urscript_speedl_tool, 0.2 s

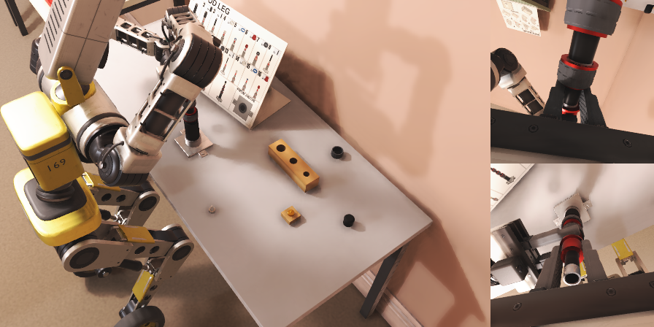R -161 936 1018, -1 100 0, 32 0 -95, 27. L -159 971 1015, 41 0 -91, 91 0 41, 20. Base. Camera 1186, 0 78 62, 100 0 0

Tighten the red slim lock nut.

speedl(in_tool([0.001, 0.001, 0.000, 0.00, 0.04, 1.33]), a=5) # right
rq_move(254) # right
speedl(in_tool([0.000, 0.000, 0.000, 0.00, 0.00, 0.00]), a=5) # left
rq_move(255) # left
set_base([0.000, 0.000, 0.00])
